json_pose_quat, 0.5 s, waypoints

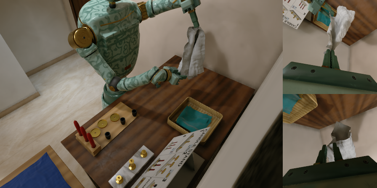R 540 68 243, 29 87 -40, -95 33 1, 20. L 523 140 509, 54 0 -84, -26 95 -16, 2. Base. Camera 897 -651 897, -48 50 -72, 74 67 -2
{"right": {"position": [0.540, 0.068, 0.243], "rotation": [0.442, -0.483, 0.684, 0.322], "gripper": 0.020}, "left": {"position": [0.523, 0.140, 0.509], "rotation": [0.281, -0.149, 0.947, -0.042], "gripper": 0.002}, "base": [0.000, 0.000, 0.000]}

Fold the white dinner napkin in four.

{"right": {"gripper": 0.010}}
